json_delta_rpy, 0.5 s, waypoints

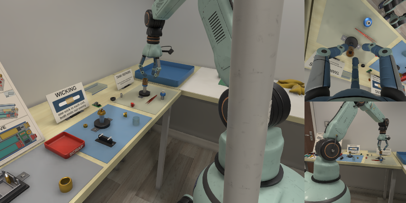R 474 -193 118, 0 1 -100, -35 94 1, 40, tips 0 -28 146, 24 14 146, -24 14 146. Base. Camera -126 475 407, 59 -68 -44, -73 -68 6

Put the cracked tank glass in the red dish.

{"arm": {"position": {"x": 29.6, "y": 7.8, "z": -26.9}, "rotation": {"roll": 0.1, "pitch": -0.2, "yaw": 0.0}, "thumb": {"thumb_x": 0.0, "thumb_y": -0.1, "thumb_z": 0.0}, "index": {"index_x": -0.5, "index_y": 0.1, "index_z": 0.1}, "middle": {"middle_x": 0.0, "middle_y": 0.1, "middle_z": -0.1}}, "base": {"forward": 0.1, "left": 0.2, "turn_left": 0.0}}
